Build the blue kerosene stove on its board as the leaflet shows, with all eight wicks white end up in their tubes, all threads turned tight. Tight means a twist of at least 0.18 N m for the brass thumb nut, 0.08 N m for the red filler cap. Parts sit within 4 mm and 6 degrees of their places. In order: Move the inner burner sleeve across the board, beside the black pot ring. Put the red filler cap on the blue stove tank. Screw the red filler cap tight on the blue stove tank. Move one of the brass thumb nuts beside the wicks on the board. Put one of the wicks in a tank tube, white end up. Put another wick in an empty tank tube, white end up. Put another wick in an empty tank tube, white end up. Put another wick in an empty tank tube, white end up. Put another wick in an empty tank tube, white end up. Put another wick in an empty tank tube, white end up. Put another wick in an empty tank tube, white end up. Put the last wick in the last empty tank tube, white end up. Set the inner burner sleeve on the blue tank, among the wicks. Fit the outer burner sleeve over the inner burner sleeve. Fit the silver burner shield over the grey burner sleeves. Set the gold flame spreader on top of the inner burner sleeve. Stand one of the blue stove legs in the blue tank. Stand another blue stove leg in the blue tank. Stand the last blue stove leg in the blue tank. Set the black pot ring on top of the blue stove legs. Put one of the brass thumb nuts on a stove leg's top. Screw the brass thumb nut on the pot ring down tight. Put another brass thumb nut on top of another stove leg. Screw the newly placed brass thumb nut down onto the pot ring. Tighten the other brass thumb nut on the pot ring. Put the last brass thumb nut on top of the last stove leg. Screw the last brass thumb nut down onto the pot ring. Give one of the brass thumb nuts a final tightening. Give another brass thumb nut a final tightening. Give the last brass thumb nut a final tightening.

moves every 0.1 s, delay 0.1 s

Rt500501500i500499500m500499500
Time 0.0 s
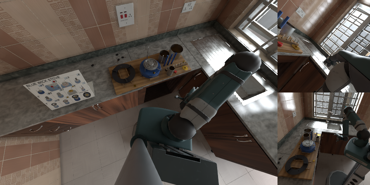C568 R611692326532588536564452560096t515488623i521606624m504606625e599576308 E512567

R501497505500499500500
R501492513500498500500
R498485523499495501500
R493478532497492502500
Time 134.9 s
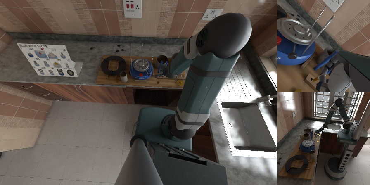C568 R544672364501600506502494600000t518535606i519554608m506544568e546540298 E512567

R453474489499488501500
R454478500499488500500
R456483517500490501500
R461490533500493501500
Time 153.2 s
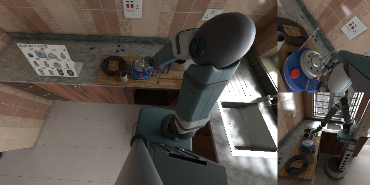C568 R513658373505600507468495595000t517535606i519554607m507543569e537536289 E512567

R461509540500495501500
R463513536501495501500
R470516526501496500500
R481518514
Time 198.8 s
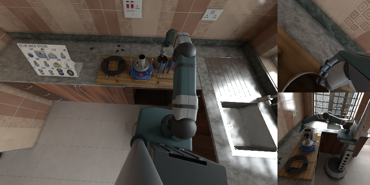C568 R557679424496593463509537592002t515537624i524553626m506555625e553586334 E512567

Ri499498499m500500499
Rt501509497i499496499m499498498
Rt501513495i499493498m499496497
R500495501t501509496i499495498m500497498
R499486503t501510497i498494498m500495498
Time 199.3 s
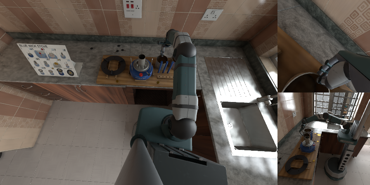C568 R557679424496593463509537592000t515539624i524552625m506553625e553586334 E512567

R498474507500499500500
R498462511t501510497
R495453512500499500500t501512496i499494498m499494498
R489449509500498500500t502514495m499493497
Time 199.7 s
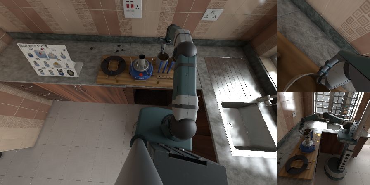C568 R557669427497593463508537593000t515539624i523551625m506553625e552585334 E512567

R481450501500497500500i498493497
R473454493501496500500t502515494
R466457487502495500500i498493497
R463460483502494500500
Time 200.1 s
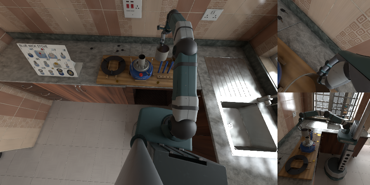C568 R549649428498593464504536593000t515539624i523551625m506552625e549578331 E512567

R461463481501493500500
R461464481501493500500
R461464481501493500500
R460463481501493500500
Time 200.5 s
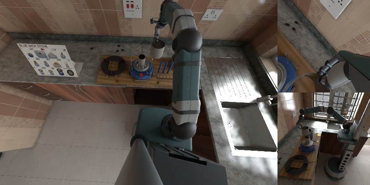C568 R533633421502594467495533594000t515540624i524551625m506552625e542563323 E512567

R457469480501493500500
R454478479501492500500
R453492480501492500500
R456507483500492500500
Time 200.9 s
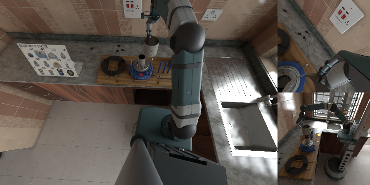C568 R516621413505595470485530594000t515540624i524551625m506552625e535554314 E512567

R465517488500494500500
R478519493
R490514496500499500500
hold
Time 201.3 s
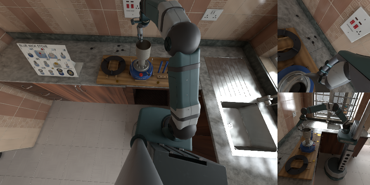C568 R502626407507595471476530593000t515540624i524551625m506552625e530552312 E512567

R499501499
hold
hold
R499503500501500501500
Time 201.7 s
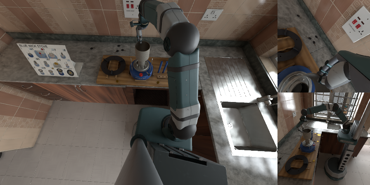C568 R501627407507595471476530592000t515540624i524551625m506552625e530552312 E512567

R498509499503500501500
R498521499
R499531500
R500538500
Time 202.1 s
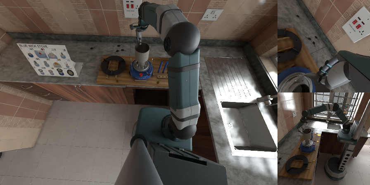C568 R500632407507596474476527593000t515540624i524551625m506552625e530552312 E512567

R500539500
R501533499
R501526500
R501520500
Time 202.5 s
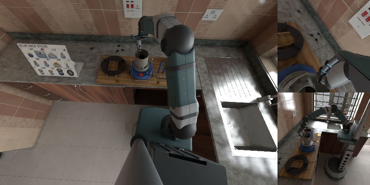C568 R500649407507596474476527593000t515540624i524551625m506552625e528557316 E512567

R500514500
R500506500
hold
hold
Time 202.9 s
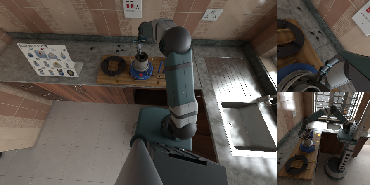C568 R500654407507596474476527593000t515540624i524551625m506552625e528558317 E512567

R500500499t501511496i499495498m500495497
Rt500504499i500498499m500498499
Rt500499500i500501500m500501500
Rt500497500i500503500m500503500
Rt500495500i500505500m500505500
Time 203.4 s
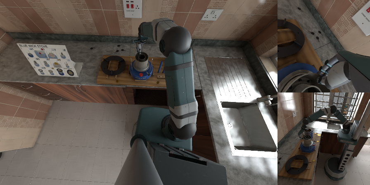C568 R500654407507596474476527593000t515538624i524552625m506554625e528558317 E512567

hold
Rt500498500i500506500m500504500
hold
R500498500m500502500
